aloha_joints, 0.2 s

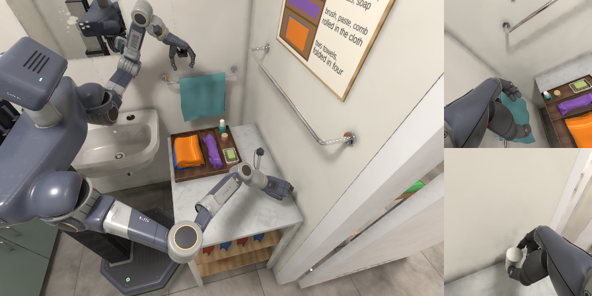R joints 22 77 -90 61 24 -57 112, 754 -156 91, 49 24 -84, 69 -69 21, 19, tips 15 23 124, 15 69 125, 7 44 64, -10 41 57, -22 41 51. L joints 67 102 -34 88 83 -113 33, 437 352 411, 1 -9 -100, -98 -18 0, 56, tips 15 -11 125, 24 -82 125, 7 -82 125, -10 -41 66, -21 -39 59. Torso joints 510. Base. Camera 404 -550 850, 15 66 -74, 97 -23 -1
[1.165, 1.775, -0.588, 1.542, 1.446, -1.969, 0.569, 0.58, 0.015, -0.011, 0.125, 0.024, -0.082, 0.125, 0.007, -0.082, 0.125, -0.010, -0.041, 0.066, -0.021, -0.039, 0.059, 0.391, 1.341, -1.565, 1.058, 0.410, -0.995, 1.950, 0.19, 0.015, 0.023, 0.124, 0.015, 0.069, 0.125, 0.007, 0.044, 0.064, -0.010, 0.041, 0.057, -0.022, 0.041, 0.051, 0.510, 0.000, 0.000, 0.000]

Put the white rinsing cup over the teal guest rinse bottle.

[1.166, 1.774, -0.588, 1.544, 1.445, -1.969, 0.569, 0.58, 0.015, -0.011, 0.125, 0.024, -0.083, 0.125, 0.006, -0.082, 0.125, -0.010, -0.041, 0.066, -0.021, -0.039, 0.059, 0.417, 1.369, -1.559, 1.145, 0.439, -1.026, 1.925, 0.04, 0.016, 0.032, 0.122, 0.016, 0.062, 0.124, 0.007, 0.044, 0.063, -0.010, 0.041, 0.057, -0.021, 0.041, 0.051, 0.511, 0.000, 0.000, 0.000]
